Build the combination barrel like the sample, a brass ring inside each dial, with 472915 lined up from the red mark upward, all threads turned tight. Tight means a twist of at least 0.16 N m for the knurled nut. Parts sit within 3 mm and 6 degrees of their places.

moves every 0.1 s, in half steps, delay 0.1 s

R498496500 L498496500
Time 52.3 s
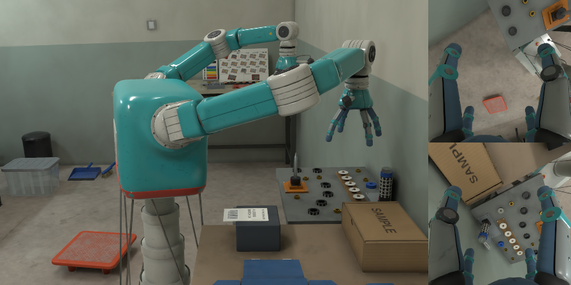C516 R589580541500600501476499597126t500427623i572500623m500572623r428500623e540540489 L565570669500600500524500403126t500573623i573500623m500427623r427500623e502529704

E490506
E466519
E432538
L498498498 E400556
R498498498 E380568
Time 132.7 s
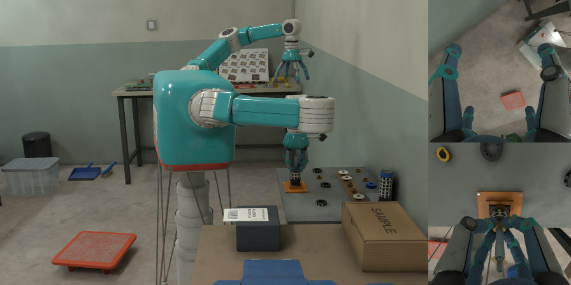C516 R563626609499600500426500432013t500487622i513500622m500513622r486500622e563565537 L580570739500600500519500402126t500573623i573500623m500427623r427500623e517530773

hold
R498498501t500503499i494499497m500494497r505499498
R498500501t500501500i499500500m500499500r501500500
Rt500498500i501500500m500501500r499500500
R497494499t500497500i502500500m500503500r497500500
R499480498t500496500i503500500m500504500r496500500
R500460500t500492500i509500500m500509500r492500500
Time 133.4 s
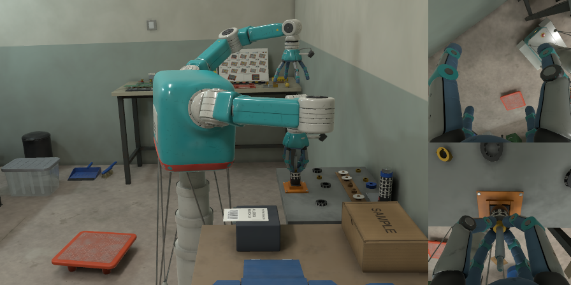C516 R563626609499600500426500432018t500484622i515500623m500515623r484500622e563564537 L580570739500600500519500402126t500573623i573500623m500427623r427500623e517530773

R498432501t500487500i514500500m500514500r486500500
R503412501i513500500
R522422502t500493501r491500501e495452504
R546452503t500497501i504500501m500504501e500472506
R577492503
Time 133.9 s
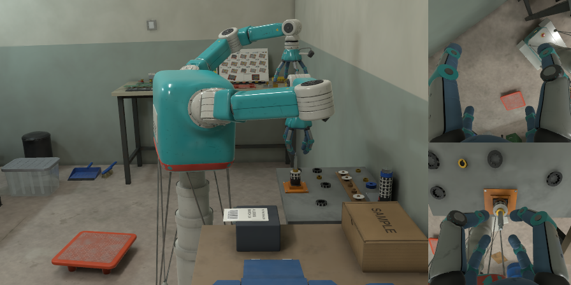C516 R566609610500600500426500432045t500471623i529500623m500529623r471500623e562555537 L580570739501600500519500402126t500573623i573500623m500427623r427500623e517530773

R597526504t500499500
R590562504m500501500
R569584504
R539592501
R517586499
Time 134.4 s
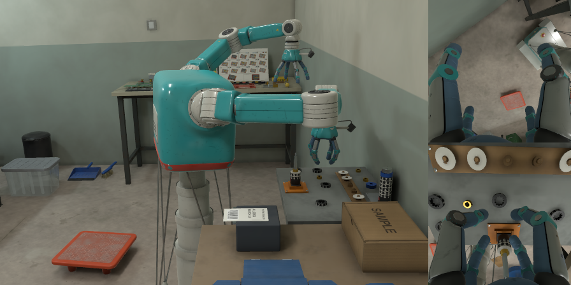C516 R587622611499600500426499432048t500469623i530500623m500531623r470500623e566562542 L580570739500600500519500402126t500573623i573500623m500427623r427500623e517530773

R504562500
R500538500
R498516501
R497504499499500498500
hold
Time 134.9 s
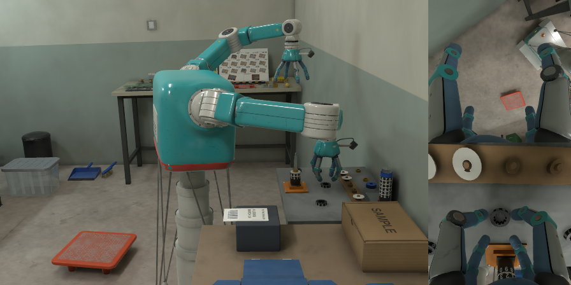C516 R589635611499600500426500432048t500469623i530500623m500531623r469500623e567570543 L580570739500600500519500402126t500573623i573500623m500427623r427500623e517530773

hold
R500510500t500501500i499500500m500499500r501500500
R500526500t500504499i493500498m500494498r507500498
R498528501t500502500i498500500m500497500r502500500
R498520501t500504499i495500499m500495499r505500499
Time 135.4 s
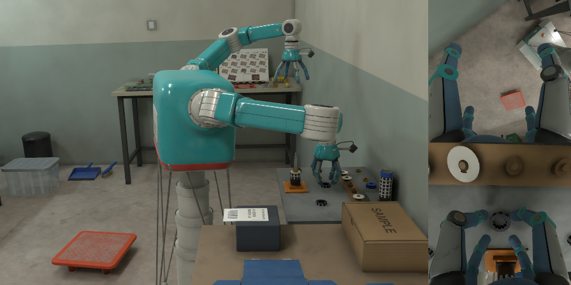C516 R589638611500600500426500432043t500471623i527500623m500528623r473500623e567572544 L580570739500600500519500402126t500573623i573500623m500427623r427500623e517530773

R497510499t500500501i502500501m500501501r499500501
R499504498
Rt500499500
Ri501500500
Rr499500500
Rr498500500
R498498501
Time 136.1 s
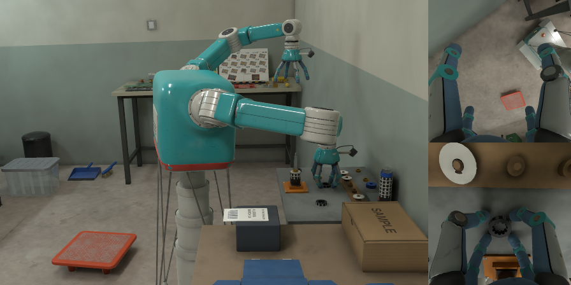C516 R589641611500600500426500432043t500472623i528500623m500528623r473500623e567574544 L580570739500600500519500402126t500573623i573500623m500427623r427500623e517530773

hold
R498500501
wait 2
Rt500504500i495500500m500495500r504500500
hold
Rt500504500i495500500m500494500r505500500
Rt500504500i495500500m500494500r505500500
Rt500504500i496500500m500494500r505500500
Rt500501500i497500499m500496499r503500499
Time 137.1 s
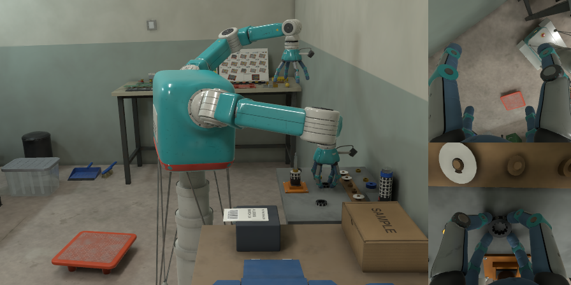C516 R589641611500600499426500432034t500477623i523500623m500525624r476500623e567574544 L580570739501600500519500402126t500573623i573500623m500427623r427500623e517530773

Rt500504498i492500496m500491496r507500497
Rt500507497i487500494m500487494r512500495
R498492501t500508497r512500495
R497480499t500507497
R497454499502494499500
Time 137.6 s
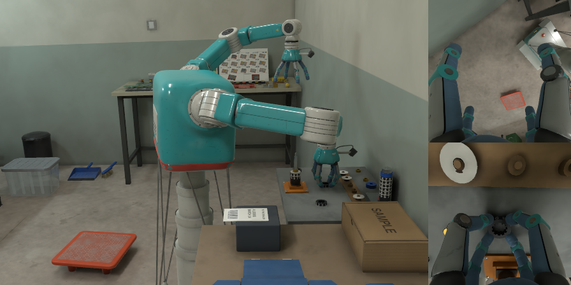C516 R589641611500600500426500432029t500479622i521500622m500522623r478500623e567574544 L580570739500600500519500402126t500573623i573500623m500427623r427500623e517530773

R493426499500482500500
R487402499500466500500e494444492
R478386498500452500500 Le500500500
R461384499500440500500e487440490
R441398498499436503500e486448486
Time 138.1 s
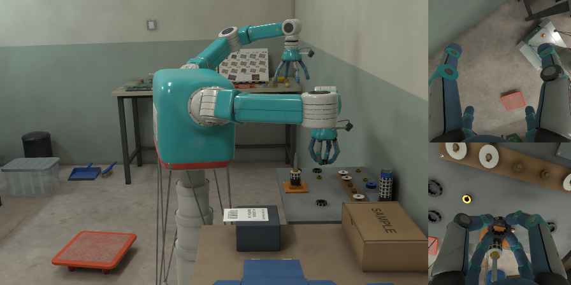C516 R586620611501600500444501417029t500479622i521500622m500522623r478500623e566562542 L580570739501600500519500402126t500573623i573500623m500427623r427500623e517529774

R425420496500436500500e482458482
R404460494500438500500e481474480
R412500495501446502500
R441528498501460502500
R471546499501470502500
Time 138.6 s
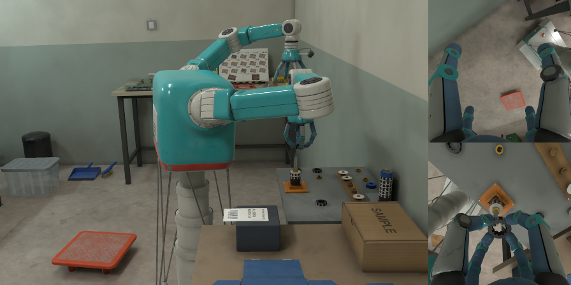C516 R566606610501600500497500400029t500479622i521500622m500522623r478500623e561554537 L580570739500600500519500402126t500573623i573500623m500427623r427500623e517530773

R488556498499476503500
R496556500500482500500
R498550501500490500500
R497538499500496500500
R499522498
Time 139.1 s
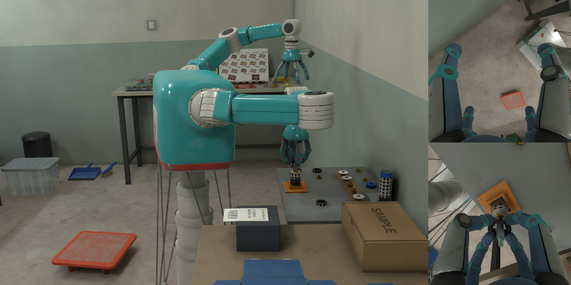C516 R563621609500600500518500402029t500479622i521500622m500522623r478500623e562562537 L580570739500600500519500402126t500573623i573500623m500427623r427500623e517530773

R498510501
R498504501
hold
Ri489499496r512499495
hold
R500498500
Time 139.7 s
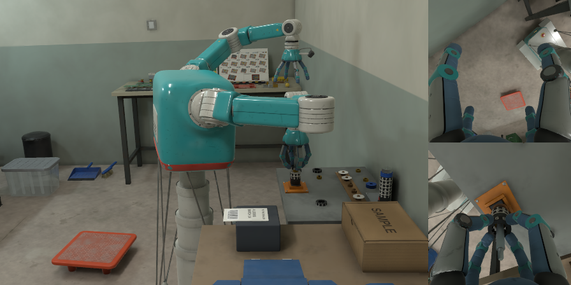C516 R563624609500600500518500402029t500479622i521500622m500522623r478500623e563564537 L580570739500600500519500402126t500573623i573500623m500427623r427500623e517530773

R500500500500498500500
R500502500
R500502500
R500504500
R497504499
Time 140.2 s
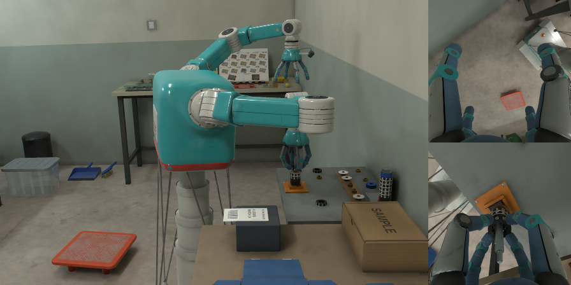C516 R563624609500600500519500402029t500479622i521500623m500522623r478500622e563565537 L580570739500600500519500402126t500573623i573500623m500427623r427500623e517530773

R497504499i489499495m499489496r512499495
R497504499t500507497i489499495m499489496r512499495
R498504501i489499496m499489496r512499495
Ri489499496m499489496r512499495
Ri489499496m499489496r512499495
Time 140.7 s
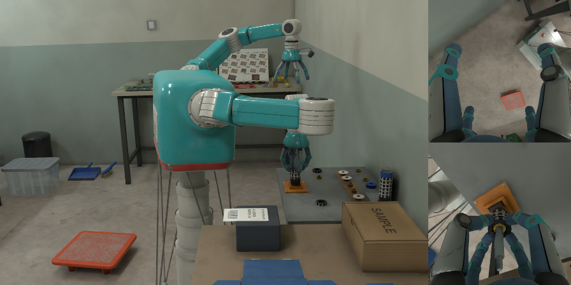C516 R563626609500600500519500402029t500479622i521500622m500522623r478500622e563566537 L580570739500600500519500402126t500573623i573500623m500427623r427500623e517530773

Ri489499496m499489496r512499495
Ri489499495m499489495r512499495
Rt500503499i494499498m500494498r506499498
R499498498499498498500t500501500i499500500m500499500r501500500
Rt500498500i502500500m500502500r499500500
R498496501t500497500i503500500m500503500r497500500
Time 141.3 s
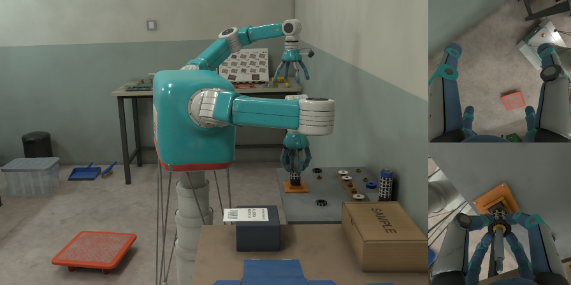C516 R563626609500600500519500402031t500478623i522500623m500523623r477500623e563566537 L580570739500600500519500402126t500573623i573500623m500427623r427500623e517530773

R498486501t500496500i504500500m500504500r496500500
R498472501t500494500i507500500m500506500r493500500
R499446498t500494500m500506500
R500416500i505500500
R512414504500496500500
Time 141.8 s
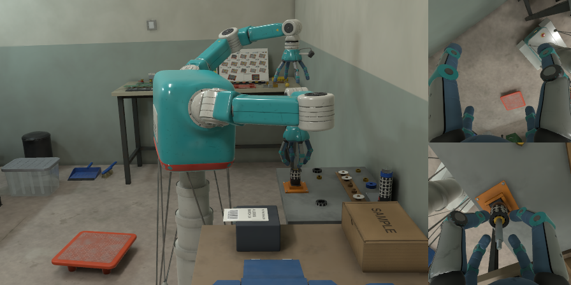C516 R563618609500600500519500402045t500471623i529500623m500529623r471500623e563563537 L580570739500600500519500402126t500573623i573500623m500427623r427500623e517530773

R535438507500490500500e502464510
R564474515501484502500
R593506520500478500500
R609528522500474500500
R611534524500472500500
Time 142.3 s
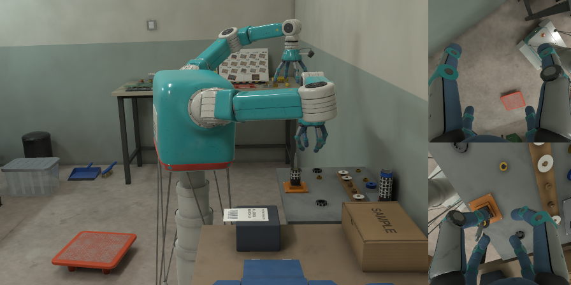C516 R579610613500600500533500405047t500470623i531500623m500531623r470500623e565557541 L580570739501600500519500402126t500573623i573500623m500427623r427500623e517530773

R609542522499472498500
R604552522499472498500
R586564519501476497500
R562572514501480497500
R535566507499488498500
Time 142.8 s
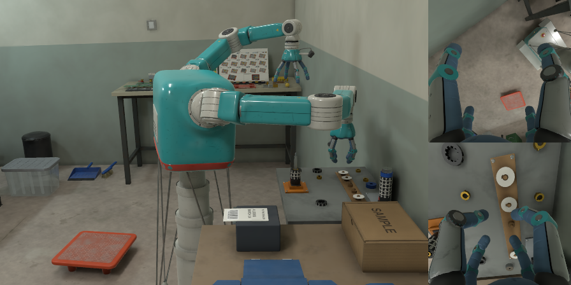C516 R605624620500600500554500416047t500470623i531500623m500531623r470500623e572567554 L580570739501600500519500402126t500573623i573500623m500427623r427500623e517530773

R514546503499494498500
R503524501
R500508500
R498500501
hold
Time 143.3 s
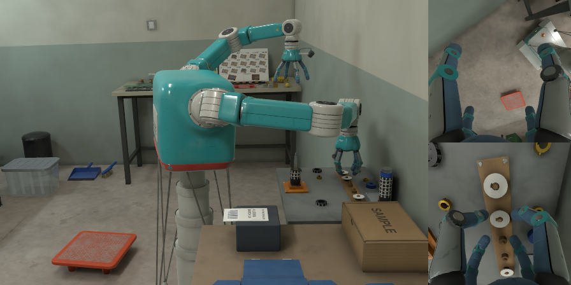C516 R609633620500600500557500418047t500470623i531500623m500531623r470500623e573573558 L580570739501600500519500402126t500573623i573500623m500427623r427500623e517530773

hold
hold
R499512498
R499524498
R497526499
R498518501
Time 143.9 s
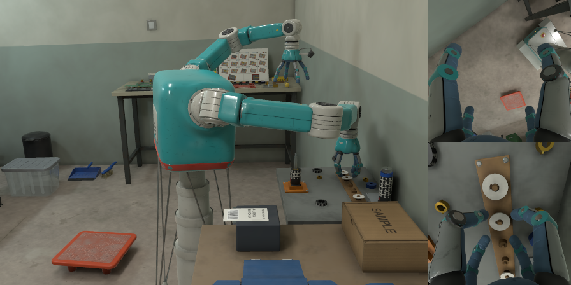C516 R609635620501600500557500418047t500470623i531500623m500531623r470500623e573574558 L580570739500600500519500402126t500573623i573500623m500427623r427500623e517530773

R498510501
R499504498
R499500498
hold
hold
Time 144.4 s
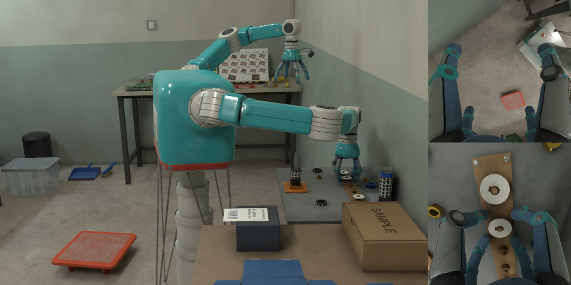C516 R609639620501600500557500418047t500470623i531500623m500531623r470500623e573576558 L580570739500600500519500402126t500573623i573500623m500427623r427500623e517530773

Rt500507500i492500500m500491500r508500500
Rt500501500i497500499m500497499r503500499
Rt500503499i494500498m500494498r506500498
Rt500504500i495500500m500495500r504500500
Rt500503501i497500501m500497501r503500501
Rt500503501i497500501m500497501
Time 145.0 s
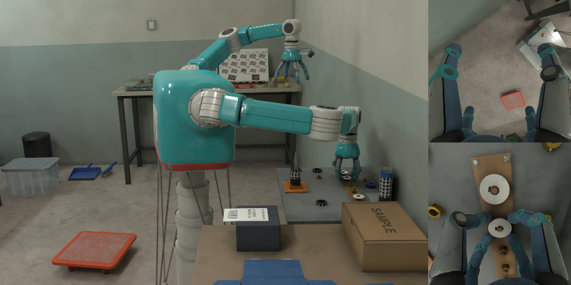C516 R609639620501600500557500418037t500474622i524500622m500524622r476500622e573576558 L580570739500600500519500402126t500573623i573500623m500427623r427500623e517530773

Rt500504500i497500500m500497500r503500500
Rt500503499i495500498m500495498r505500498
Rt500503499i494500498m500494498r505500498
Ri495500498
R498490501
R498478501501500502500m500496499
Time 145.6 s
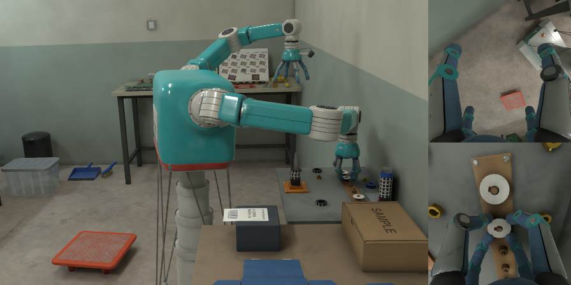C516 R609639620501600500557500418030t500478623i522500623m500521623r478500623e573576558 L580570739500600500519500402126t500573623i573500623m500427623r427500623e517530773

R491454499
R479430496500498500500
R457414490500494500500
R431408485500492500500
R410414481500492500500
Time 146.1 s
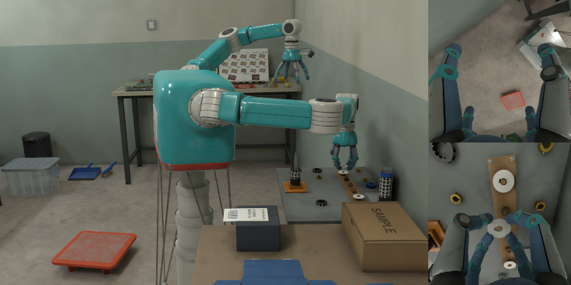C516 R605626619500600500559500419030t500478623i522500623m500521623r478500623e572569554 L580570739500600500519500402126t500573623i573500623m500427623r427500623e517530773

R398422479500492500500e473450450
R391434478501490502500
R384448476501490502500
R389468476501492502500
R405488480499494503500
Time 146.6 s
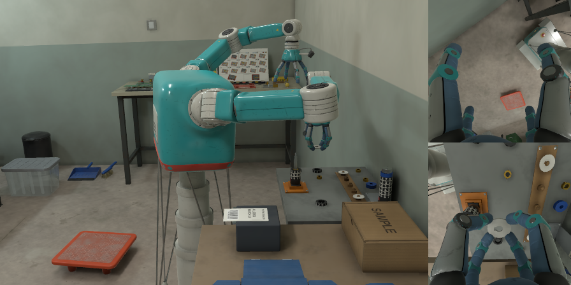C516 R578607613501600501566500425030t500478623i521500623m500521623r478500623e565557541 L580570739500600500519500402126t500573623i573500623m500427623r427500623e517530773

R432502487
R462508492
R483508496500500500500
hold
hold
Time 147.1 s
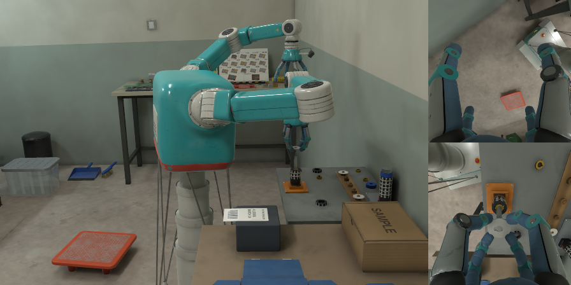C516 R563608609500600500568500427030t500478623i521500623m500521623r478500623e562556537 L580570739500600500519500402126t500573623i573500623m500427623r427500623e517530773

hold
R500504500500498500500
R500512500
R500518500
R497520499
R497520499
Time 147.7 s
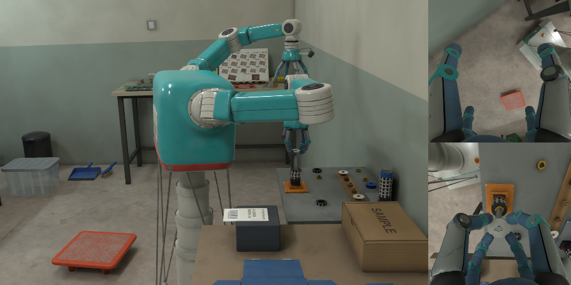C516 R563610609500600500568500427030t500478623i521500623m500521623r478500623e562558537 L580570739500600500519500402126t500573623i573500623m500427623r427500623e517530773

R498518501
R498516501
R498514501
R497514499
R497516499
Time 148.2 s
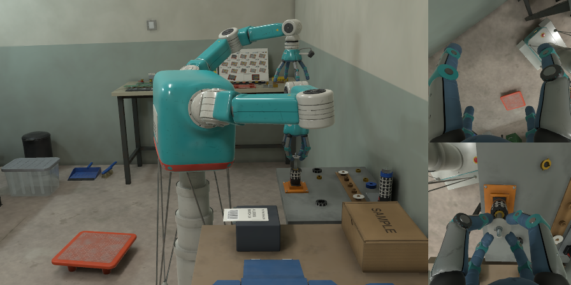C516 R563616609500600500568500427030t500478623i521500623m500521623r478500623e562561537 L580570739500600500519500402126t500573623i573500623m500427623r427500623e517530773

R498526501e501510497
R498536501
R497532499
R497520499
R500508500
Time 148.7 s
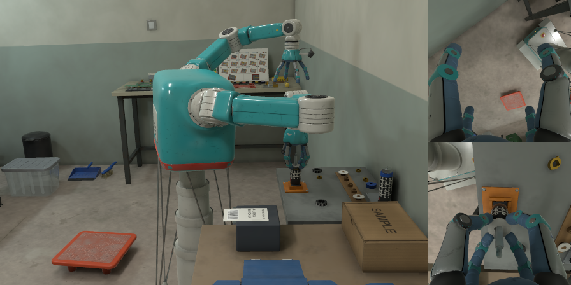C516 R563623609500600500568500427030t500478623i521500623m500521623r478500623e563565537 L580570739501600500519500402126t500573623i573500623m500427623r427500623e517530774

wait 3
R497498499t500501499i498500499m500498499r502500499
Rt500499500i499500500m500499500r501500500
Rt500498500i502500500m500502500r498500500
R498494501t500497500i503500500m500503500r497500500
R498478501t500496500i504500500m500504500r496500500
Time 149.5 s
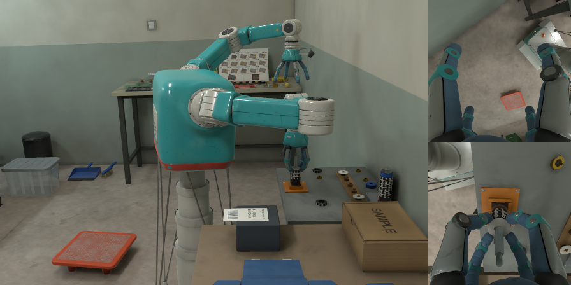C516 R563625609500600500568500427032t500477623i522500623m500522623r477500623e563566537 L580570739500600500519500402126t500573623i573500623m500427623r427500623e517530773

R500458500m500505500
R502428499i503500500
R509410505
R534430521r499500500
R565464536500502500500i501500500
